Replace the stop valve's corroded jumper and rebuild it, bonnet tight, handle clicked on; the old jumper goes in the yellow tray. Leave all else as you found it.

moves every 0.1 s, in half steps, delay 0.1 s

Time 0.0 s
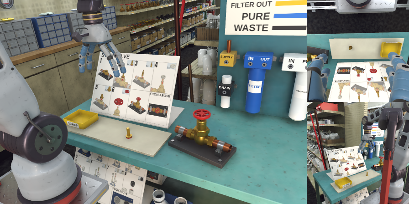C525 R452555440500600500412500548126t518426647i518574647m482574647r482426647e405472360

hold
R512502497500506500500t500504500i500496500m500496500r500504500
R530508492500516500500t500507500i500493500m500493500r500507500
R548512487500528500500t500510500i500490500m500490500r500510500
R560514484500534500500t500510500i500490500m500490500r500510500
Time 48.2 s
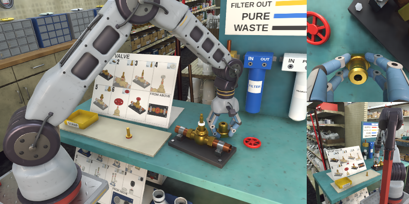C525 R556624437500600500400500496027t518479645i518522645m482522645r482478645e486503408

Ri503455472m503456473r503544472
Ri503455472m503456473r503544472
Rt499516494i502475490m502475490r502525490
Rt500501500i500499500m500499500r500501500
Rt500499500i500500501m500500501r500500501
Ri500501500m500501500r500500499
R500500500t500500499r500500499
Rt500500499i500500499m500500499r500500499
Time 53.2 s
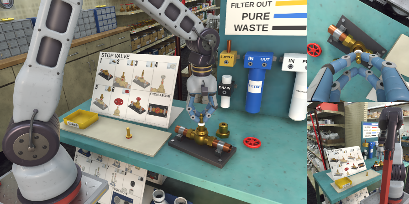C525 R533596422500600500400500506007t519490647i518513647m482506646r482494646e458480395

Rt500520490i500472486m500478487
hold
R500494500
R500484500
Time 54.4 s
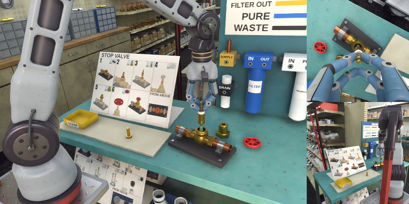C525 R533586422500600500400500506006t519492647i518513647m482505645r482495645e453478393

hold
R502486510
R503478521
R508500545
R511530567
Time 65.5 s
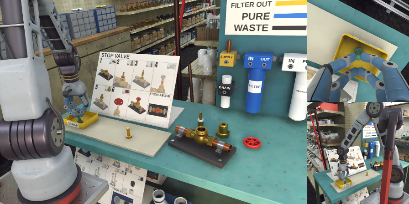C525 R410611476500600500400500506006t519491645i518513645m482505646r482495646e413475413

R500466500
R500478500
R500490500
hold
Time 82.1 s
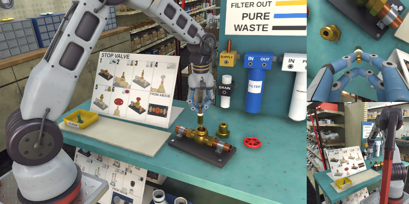C525 R538604455500600500400500506006t518491646i518513646m482506646r482496646e469491412

hold
R500498500
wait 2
R499488484
R496474467
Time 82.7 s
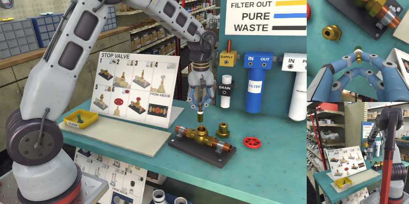C525 R538604455500600500400500506006t518491646i518513646m482506646r482496646e468490411

R492456446
R488446431
R487436419
R488436417
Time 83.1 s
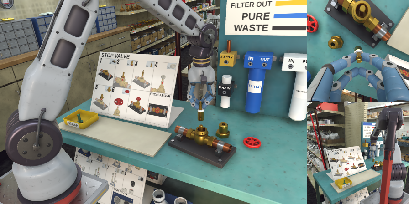C525 R536595444500600501400500506006t518491646i518513646m482506646r482496646e463485405

R488442417
R488456422
R490490445
R496520470
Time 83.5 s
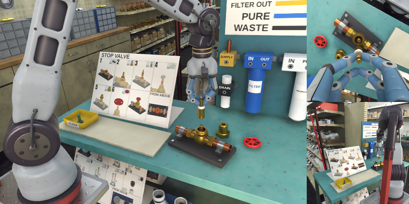C525 R533583425500600501400500506006t518491646i518513646m482506646r482496646e453478393

R499532488
R500524496498500499500
R500518500
R501514503
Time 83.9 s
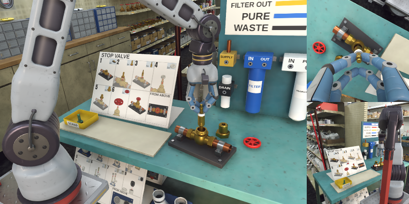C525 R533588422500600500400500506006t518491646i518513646m482506646r482496646e455478393

R499510502
hold
hold
hold
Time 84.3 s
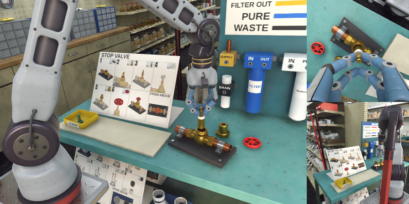C525 R533590423500600500400500506006t518491646i518513646m482506646r482496646e456479394

R502508501
R502520501t501516492i500474487
R500526500
R500522500
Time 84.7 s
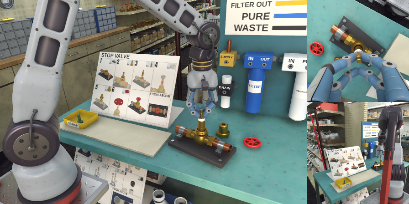C525 R533594423500600500400500506006t519491646i518513646m482506646r482496646e457480394

R501518498
R503512499
R500506500
hold
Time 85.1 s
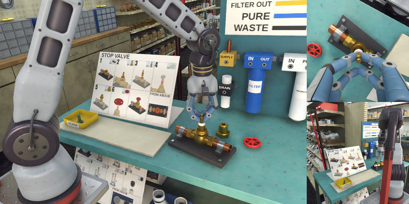C525 R533597423500600500400500506006t519491646i518513646m482506646r482496646e459480395

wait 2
Rt500508496i500486494m500488494r500513493
R500498500t499500500i500499500m500499500r500501500
Rt500499500i500501500m500501500r500499500
hold
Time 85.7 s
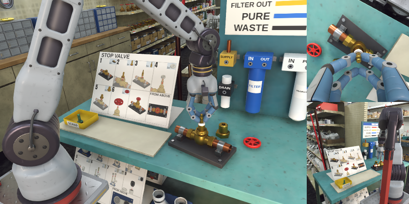C525 R533597423500600500400500506008t519490646i518513646m482507646r482496646e459480395

Rt501500499i500501499m500500499r500500499
R500498500t500499499m500501499r500499499
R500484500t500496500i500505500m500504500r500496500
R500466500t500491500i500509500m500509500r500488500
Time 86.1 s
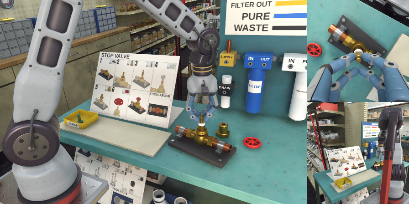C525 R533596423500600500400500506012t519488646i518515646m482509646r482494646e459480395

R502446501t500489500i500511501m500513501r500484501
R506440505t500488500i500512501m500514501r500483501
R531462519500496500500t500489501i500512501m500514501r500485501
R556496535500492500500t500489500i500512500m500513500r500487500
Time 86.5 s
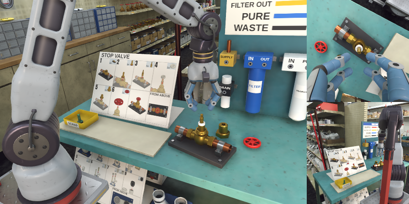C525 R536585424500600500400500505039t519474646i518529647m482524647r482476647e456479394

R568532543500492500500t500491500i500510500m500510500r500490500
R567552545500492500500i500505500
R563568540500492500500i500501500
R555572534500492500500i500499500m500502500r500498500
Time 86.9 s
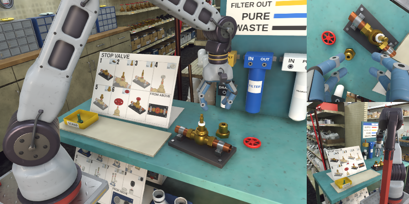C525 R549593432500600500400500499056t519466646i518538647m482533647r482467647e467486399

R537568524i500498500
R524560515501498498500i500497500
R512544508
R504530502
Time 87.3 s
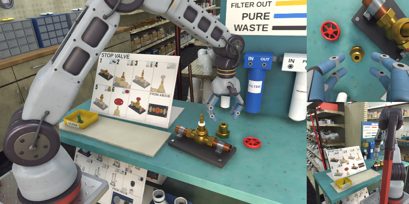C525 R556607437500600500400500496055t519465646i518536647m482535647r482466647e479495405

hold
R500504500
R500500500
hold
R500502500
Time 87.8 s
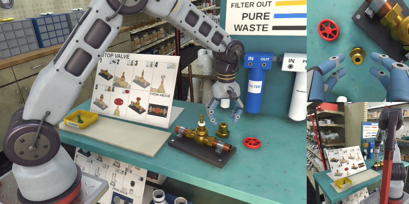C525 R556609437500600500400500496054t519465646i518535647m482535647r482466647e481497406

R500514500
R500530500
R503544499500502500500
R503552499
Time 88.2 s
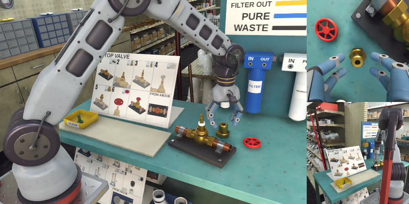C525 R556615437500600500400500497054t519465646i518535647m482535647r482466647e483499407

R500544500500502500500
R500532500
R500522500
R501518498
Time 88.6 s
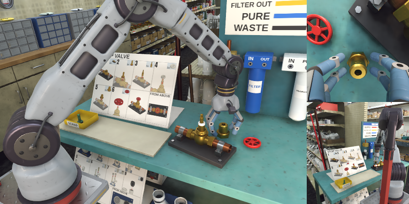C525 R556622437500600500400500497054t519465646i518535647m482535647r482466647e485502408

R500510500
R500504500500502500500
hold
hold
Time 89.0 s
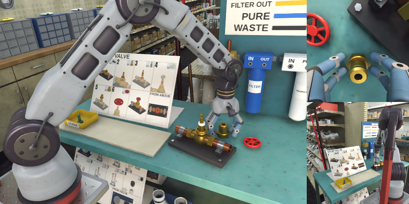C525 R556624437500600500400500498054t519465646i518534647m482535647r482466647e486503408

R499500502t500502500i500498500m500498500r500502500
Rt500505500i500495500m500495500r500506500
R499502502t500508500i500491500m500491500r500509500
Rt500510500i500489500m500489500r500511500
Rt500511500i500488500m500488500r500511500
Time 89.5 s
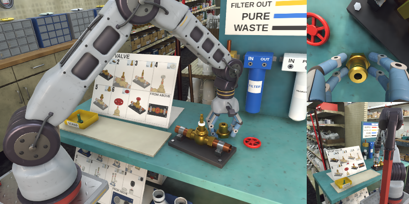C525 R556624437500600500400500498040t519473647i518528647m482527647r482473647e486503408

Rt500509498i500487497m500488497r500513497
Rt500520492i500470487m500471487r500530487
R500502500t500532483i500455473m500456473r500545473
Rt499534481i500453470m500454470r500547469
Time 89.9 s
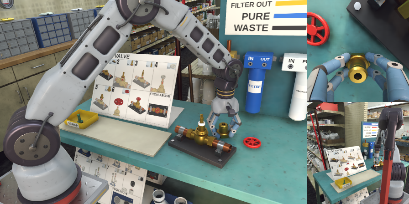C525 R556624437500600500400500498029t519478646i518523646m482522646r482478646e486503408

R500498500t499533482i500454471m500455472r500546470
R500490500r500546471
R500478500t499532483
R500468500
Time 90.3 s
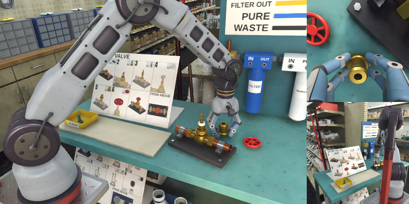C525 R556622437500600500400500498028t519479645i518522646m482521645r482479645e486502408

R500462500
R500466500
R500476500
R500490500
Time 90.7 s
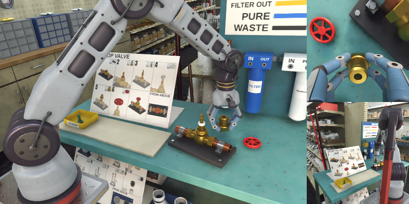C525 R556616437500600500400500498028t520479645i518522646m482521645r482479645e483499407

hold
hold
R498478499
R495454496
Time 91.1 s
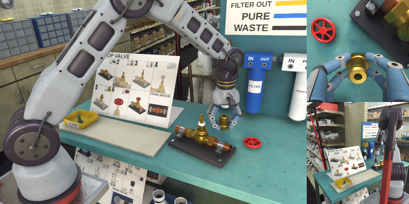C525 R556614437500600500400500498028t520479645i518522646m482521645r482479645e482498407

R487426490500498500500
R477412483500496500500
R463404470500496500500
R452410460500494500500
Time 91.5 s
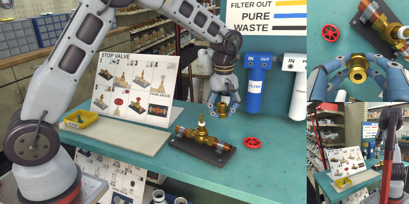C525 R553599434501600500400501496028t520479645i518522646m482521645r482479645e476492403

R445414457500494500500
R441420455499494502500
R440436450499492502500
R440462450499492502500
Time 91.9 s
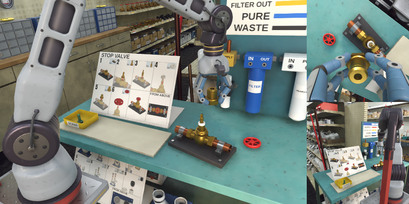C525 R539580423500600500400500491028t520479645i518522646m482521645r482479645e456479393

R455516464
R477566483500498500500
R492584494
R499570497
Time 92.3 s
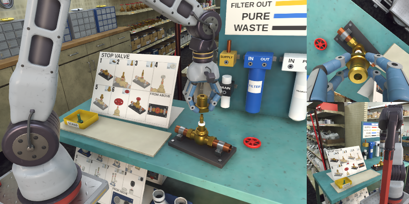C525 R532589418500600500401500489028t520479645i518522646m482521645r482479645e454478392

R500552500
R500536500
R500528500
R500526500
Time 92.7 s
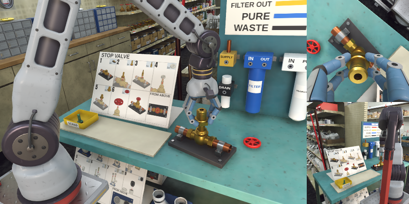C525 R532599418500600500401500489028t520479645i518522646m482521645r482479645e459480393

R500526500
R500526500
R500524500
R500518500
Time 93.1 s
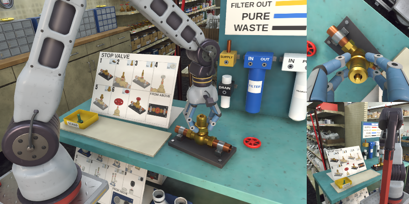C525 R532604418500600500401500489028t520479645i518522646m482521645r482479645e461481394

R500510500
R500504500
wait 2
R500504500500512500500
R500504500500526500500
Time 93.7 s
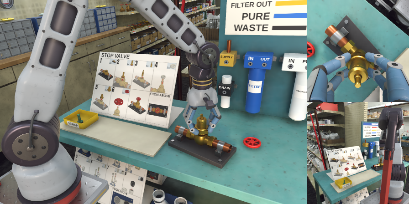C525 R532605418500600500401500490028t520479645i518522645m482521645r482479645e462482395

R500504500502546501500i501454472m501455473r501545472
R500504500502566501500
R500504500500588500500
R500504500500602500500i501454472m501455473r501545472
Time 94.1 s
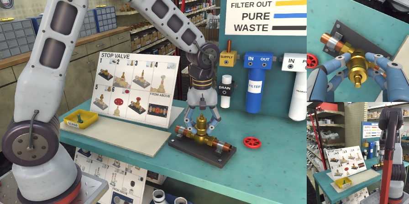C525 R532605418500600500404500529028t520479645i518522645m482521645r482479645e462482395

R500504500502608501500t498532483i501454472m501455473r501545472
R500504500502610501500i501454472m501455473r501545472
R500504500500610500500i501454472m501455473r501545472
R499504502500610500500i501454472m501455473r501545472
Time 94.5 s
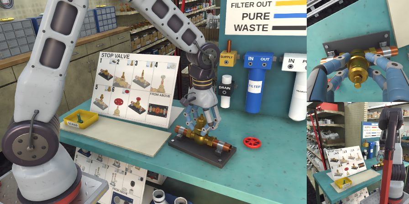C525 R532605418500600500453500588028t519479645i518522645m482522645r482479645e462482395

R499504502502610501500i501454472m501455473r501545472
R499504502502610501500i501454472m501455473r501545472
R499504502500610500500i501454472m501455473r501545472
R499504502500608500500i501454472m501455473r501545472
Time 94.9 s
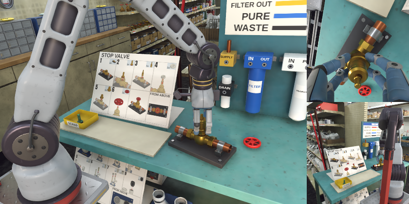C525 R532605418500600500532500595028t519479645i518522645m482522645r482479645e462482395

R499504502500608500500i501454472m501455473r501545472
R501504503501610498500i501454472m501455473r501545472
R501504503501610498500i501454472m501455473r501545472
R501504503502610501500i501454472m501455473r501545472
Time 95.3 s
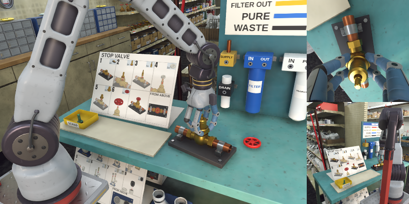C525 R532606418500600499590500543028t519479645i518522645m482522645r482479645e462482395

R502504501502610501500i501454472m501455473r501545472
R502504501500610500500i501454472m501455473r501545472
R501504503500608500500i501454472m501455473r501545472
R501504503500608500500i501454472m501455473r501545472
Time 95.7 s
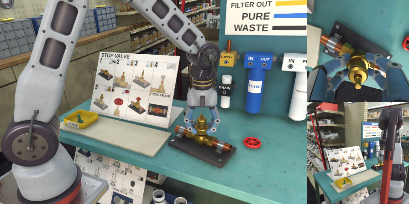C525 R532606418500600500593500465028t519479645i518522645m482522645r482479645e462482394

R502504501500610500500i501454472m501455473r501545472
R502504501500610500500i501454472m501455473r501545472
R502504501500610500500i501454472m501455473r501545472
R502504501500610500500i501454472m501455473r501545472
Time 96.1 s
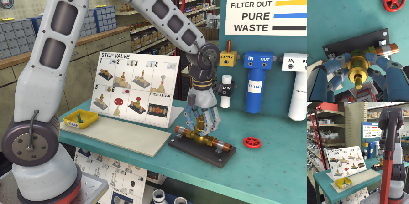C525 R532606418500600500539500408028t519479645i518522645m482522645r482479645e462482394

R502504501500608500500i501454472m501455473r501545472
R503504499500608500500i501454472m501455473r501545472
R501504498500610500500i501454472m501455473r501545472
R501504498500608500500i501454472m501455473r501545472
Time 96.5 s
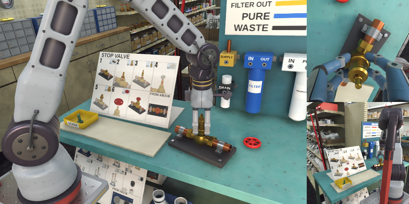C525 R532606418500600500461500408028t519479645i518522645m482522645r482479645e462482394

R501504498500592500500i501454472m501455473r501545472
R501504498500570500500i501454472m501455473r501545472
R501504498500540500500i501454472m501455473r501545472
R501504498499516502500i501454472m501455473r501545472
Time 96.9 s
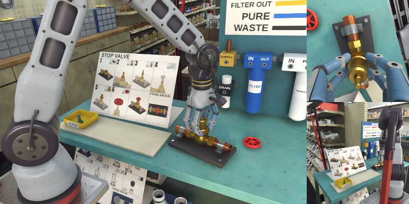C525 R532606418501600500418500443028t519479645i518522645m482522645r482479645e462482395

Ri501454472m501455473r501545472
Ri501454472m501455473r501545472
Rt499525488i501463481m501464482r501536481
Rt500509497i500486496m500486496r500514496
Rt500499500i500500501m500500501r500500501
R501506498r500499500
Ri500500499m500500499
